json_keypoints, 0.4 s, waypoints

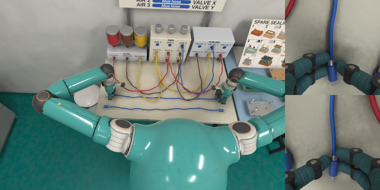R 386 -307 17, 0 -3 -100, 100 -1 0, 7, tips 0 -11 143, 12 12 145, -12 14 145. L 394 332 17, 2 2 -100, -100 4 -2, 7, tips 0 11 143, 12 -12 144, -12 -13 145. Base. Camera -153 159 951, 51 -1 -86, 2 -100 2
{"right": {"points": [385.5, -303.6, 136.9, 372.2, -306.7, 16.9, 398.9, -307.1, 16.9], "thumb": [0.0, -10.6, 142.7], "index": [11.5, 12.1, 144.5], "middle": [-11.5, 14.2, 145.3]}, "left": {"points": [391.6, 329.4, 136.7, 380.7, 332.3, 16.4, 407.4, 331.2, 17.0], "thumb": [0.0, 11.3, 142.6], "index": [11.5, -11.8, 144.4], "middle": [-11.5, -13.3, 145.3]}, "base": [0.0, 0.0, 0.000]}

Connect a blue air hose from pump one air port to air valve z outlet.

{"right": {"points": [363.8, -298.0, 207.6, 353.9, -301.3, 87.7, 373.9, -301.3, 87.7], "thumb": [0.0, 4.5, 136.0], "index": [11.5, -0.9, 140.1], "middle": [-11.5, 0.2, 140.3]}, "left": {"points": [368.1, 323.2, 209.3, 360.7, 326.1, 89.1, 380.6, 325.3, 89.5], "thumb": [0.0, -4.0, 136.0], "index": [11.5, 0.0, 139.8], "middle": [-11.5, 1.0, 139.9]}, "base": [0.6, -0.1, 0.001]}
